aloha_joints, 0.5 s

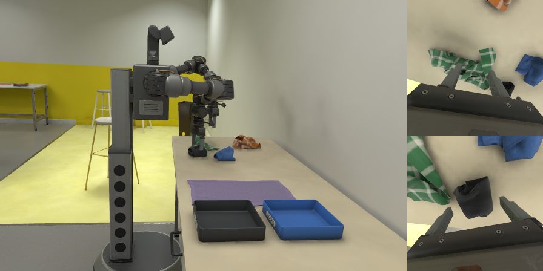R joints 87 -18 -108 102 -71 -7 12, 320 96 888, -1 4 -100, 29 -96 -4, 108. L joints 111 41 -125 123 -64 2 -4, 441 298 973, 0 0 -100, 17 -99 0, 60. Torso joints 784. Base. Camera 56 -1819 1385, 15 96 -22, 99 -14 5
[1.937, 0.724, -2.190, 2.142, -1.120, 0.036, -0.062, 0.55, 1.520, -0.308, -1.888, 1.786, -1.243, -0.123, 0.216, 0.98, 0.784, 0.000, 0.000, 0.000]

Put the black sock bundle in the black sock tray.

[1.937, 0.725, -2.190, 2.142, -1.119, 0.036, -0.062, 0.55, 1.453, -0.340, -1.959, 1.698, -1.220, -0.160, 0.168, 0.94, 0.784, 0.000, 0.000, 0.000]
